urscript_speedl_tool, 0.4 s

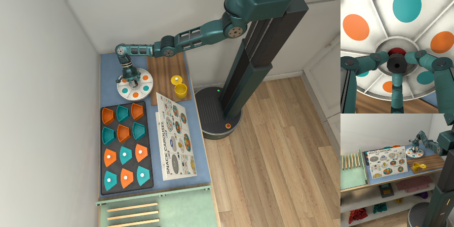R -305 1058 649, -1 100 0, -27 0 96, 32, tips 0 -25 152, 20 11 152, -21 12 152. Base. Camera 1117, -6 93 37, 100 6 0

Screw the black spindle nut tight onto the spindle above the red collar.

speedl(in_tool([-0.001, 0.001, 0.000, -0.01, -0.02, 1.45]), a=5)
rq_move(235)
set_thumb([0.000, 0.045, -0.020])
set_index([-0.045, -0.026, -0.031])
set_middle([0.048, -0.028, -0.028])
set_base([0.000, 0.000, 0.000])
